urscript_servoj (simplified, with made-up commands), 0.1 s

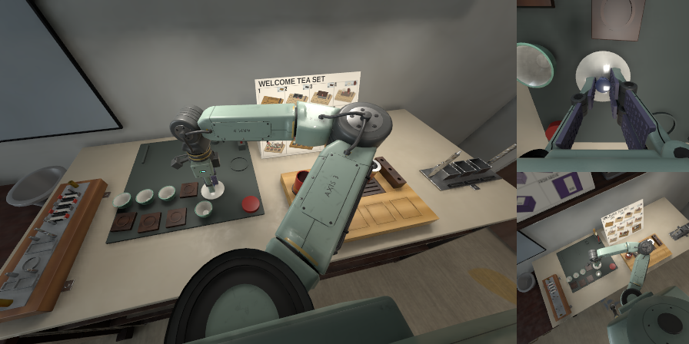R joints 53 104 -86 126 -76 85 -17, 603 79 44, 0 0 -100, 100 1 0, 19. Torso joints 604. Base. Head -11 50. Camera 232 -15 529, 63 -12 -77, -19 -98 0
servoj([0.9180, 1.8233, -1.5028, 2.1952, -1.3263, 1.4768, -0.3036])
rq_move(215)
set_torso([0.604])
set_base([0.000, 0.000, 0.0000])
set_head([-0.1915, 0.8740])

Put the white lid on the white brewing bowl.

servoj([0.9239, 1.8341, -1.4793, 2.1908, -1.3039, 1.4905, -0.3099])
rq_move(227)
